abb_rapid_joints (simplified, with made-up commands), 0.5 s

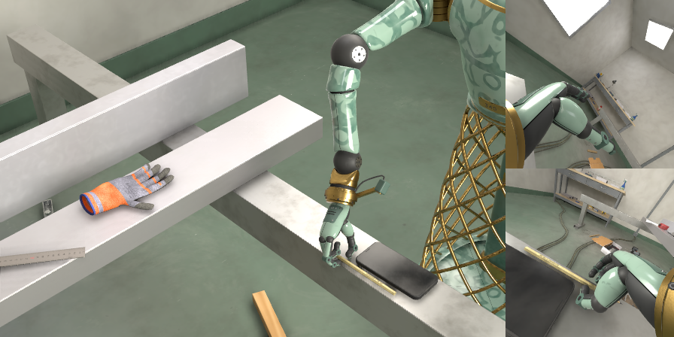R joints 82 11 23 75 -27 28 13, 460 -72 1, 3 42 -91, 100 3 5, 10, tips 15 23 91, 14 55 92, 5 36 62. L joints 108 77 7 124 -55 92 60, 383 339 249, 92 -35 16, -36 -93 5, 81, tips 13 10 103, 18 -89 104, 3 -89 105. Torso joints 519. Camera 1228 605 1016, -50 -62 -60, -75 66 -5
T_ROB_R: MoveAbsJ [82.2,11.2,23.0,75.0,-26.9,28.0,13.2], v10, fine, tool0;
T_ROB_R: g_MoveTo 9.8;
T_ROB_R: Set_thumb [14.6,23.4,90.7];
T_ROB_R: Set_index [14.5,55.0,91.6];
T_ROB_R: Set_middle [5.3,36.5,62.4];
T_ROB_L: MoveAbsJ [107.9,77.0,6.7,124.1,-55.4,91.9,60.3], v10, fine, tool0;
T_ROB_L: g_MoveTo 80.6;
T_ROB_L: Set_thumb [12.7,10.3,103.3];
T_ROB_L: Set_index [17.8,-89.0,104.3];
T_ROB_L: Set_middle [3.4,-89.5,105.3];
Set_torso [519.4];

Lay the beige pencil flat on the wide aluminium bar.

T_ROB_R: MoveAbsJ [80.3,11.0,23.5,72.6,-27.9,27.4,13.7], v20, fine, tool0;
T_ROB_R: g_MoveTo 10.4;
T_ROB_R: Set_thumb [14.7,22.8,90.2];
T_ROB_R: Set_index [14.3,55.1,91.7];
T_ROB_R: Set_middle [5.2,36.8,62.0];
T_ROB_L: MoveAbsJ [107.7,76.8,6.9,123.9,-55.2,91.8,60.5], v10, fine, tool0;
